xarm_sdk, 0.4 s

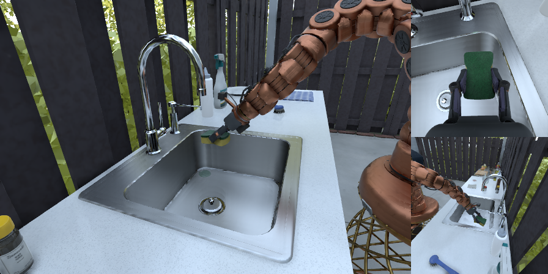R 651 -12 926, 70 -14 -70, -21 -98 -1, 48. Camera 375 699 1261, 38 -83 -41, -92 -39 -5
arm.set_servo_cartesian([650.8, -12.1, 925.8, -179.6, -45.8, -12.2])
arm.set_gripper_position(422)

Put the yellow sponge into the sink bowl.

arm.set_servo_cartesian([661.7, 33.8, 835.6, -180.1, -49.1, -15.0])
arm.set_gripper_position(408)
